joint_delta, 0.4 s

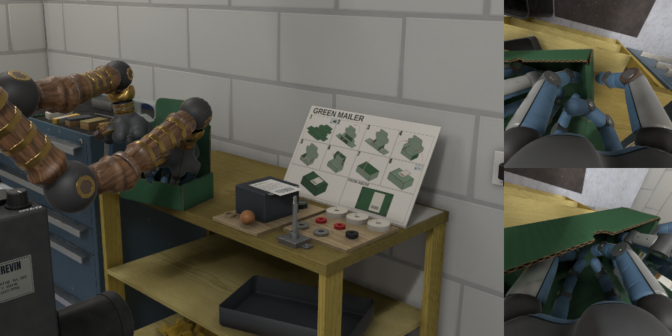R joints 7 33 -20 77 45 -96 -39, 756 -8 25, 2 57 -82, 49 71 51, 16, tips 0 -16 176, 20 0 178, 0 19 179, -20 1 179. L joints -60 66 90 93 -58 -89 -64, 721 73 52, 11 -9 -99, -85 51 -14, 48, tips 0 33 179, 32 1 182, 0 -35 179, 26 0 113. Torso joints 402. Base. Camera -244 -1490 573, 64 72 -27, 74 -67 0

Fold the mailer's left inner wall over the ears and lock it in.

R498507503453528503455535t500465512i500500500m500500500r490493505 L502501500498496509530499t500499500i497501499m500500500r500500500 T498
